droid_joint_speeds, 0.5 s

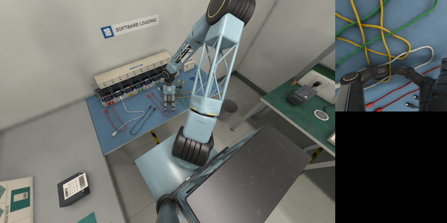R joints 56 44 36 124 -49 32 -128, 517 -215 806, -6 4 -100, -82 57 7, 14, tips 0 -20 158, 30 125 157, 0 18 160, -30 124 157. Torso joints 494. Base. Camera -3 163 1631, 44 -31 -85, -57 -82 0

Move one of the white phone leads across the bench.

[0.00, 0.00, 0.00, 0.00, 0.00, 0.00, 0.00, 0.97, 0.000, 0.011, -0.001, 0.000, 0.000, 0.000, 0.000, -0.011, 0.000, 0.000, 0.000, 0.000, 0.000, 0.000, 0.000, 0.000]
